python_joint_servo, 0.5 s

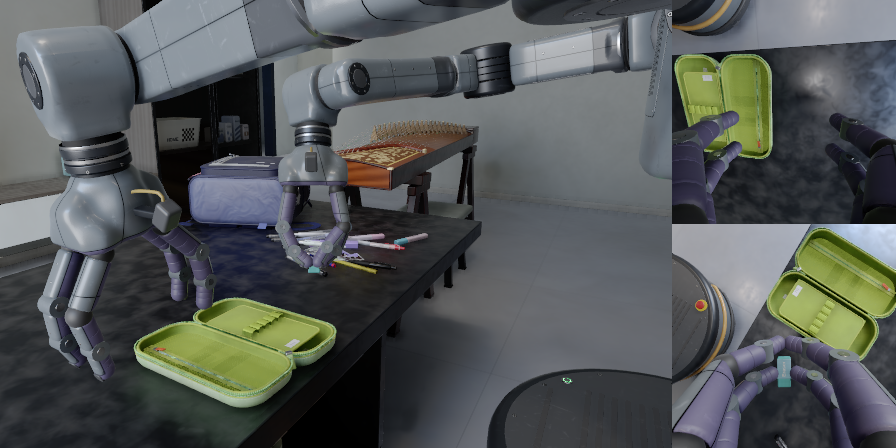R joints 81 11 -91 88 94 -74 44, 560 194 102, -16 27 -95, 85 52 0, 0, tips 23 -7 175, 22 9 176, -22 17 176, -22 -17 176. L joints 80 79 -89 97 96 -79 -76, 595 492 110, 0 -17 -99, 5 99 -17, 115, tips 22 67 176, 22 -67 176, -22 -67 176, -22 67 176. Torso joints 314. Camera 168 816 356, 48 -84 -26, -87 -49 0
right.servo_j([1.408, 0.185, -1.597, 1.533, 1.640, -1.284, 0.766])
right.gripper.move(0.000)
right.move_thumb(0.023, -0.007, 0.175)
right.move_index(0.022, 0.009, 0.176)
right.move_middle(-0.022, 0.017, 0.176)
right.move_ring(-0.022, -0.017, 0.176)
left.servo_j([1.402, 1.376, -1.549, 1.693, 1.682, -1.384, -1.323])
left.gripper.move(0.115)
left.move_thumb(0.022, 0.067, 0.176)
left.move_index(0.022, -0.067, 0.176)
left.move_middle(-0.022, -0.067, 0.176)
left.move_ring(-0.022, 0.067, 0.176)
torso.move(0.314)

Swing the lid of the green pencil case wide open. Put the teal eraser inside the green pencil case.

right.move_thumb(0.023, -0.004, 0.174)
right.move_index(0.022, 0.005, 0.174)
right.move_middle(-0.022, 0.011, 0.174)
right.move_ring(-0.022, -0.011, 0.174)
left.servo_j([1.430, 1.386, -1.512, 1.647, 1.679, -1.462, -1.369])
left.move_middle(-0.022, -0.068, 0.176)
